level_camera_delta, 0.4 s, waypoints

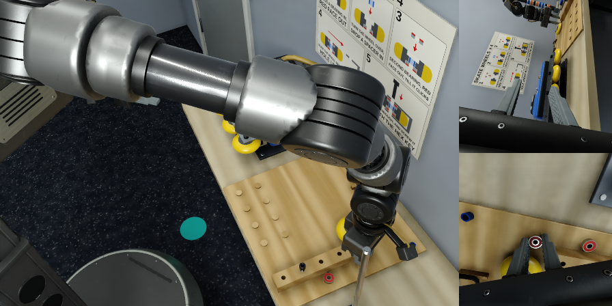R 170 842 441, 0 100 0, -69 0 -72, 21. L -297 723 875, 92 0 -40, 0 100 0, 46. Camera 1605, -10 74 66, 99 13 0

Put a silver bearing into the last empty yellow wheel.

R499458502501506501479 L500500500500500500500
